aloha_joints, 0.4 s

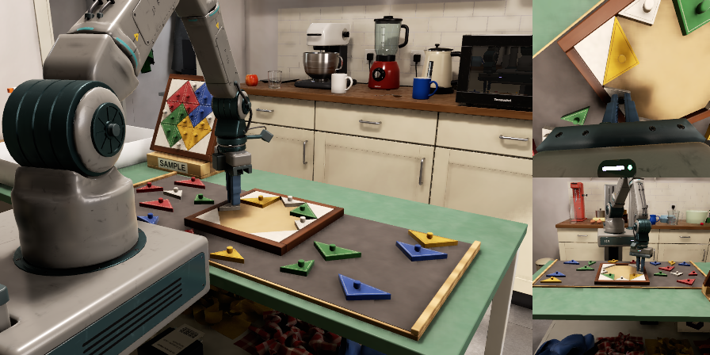R joints -12 47 -3 102 3 32 41, 570 90 44, 0 -1 -100, -55 -84 1, 11. Torso joints 541. Base. Camera -331 -496 423, 84 46 -29, 48 -88 0
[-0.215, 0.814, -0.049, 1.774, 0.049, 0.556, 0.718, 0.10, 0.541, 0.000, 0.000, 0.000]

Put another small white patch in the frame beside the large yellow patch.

[-0.206, 0.820, -0.039, 1.768, 0.052, 0.558, 0.706, 0.21, 0.541, 0.000, 0.000, 0.001]
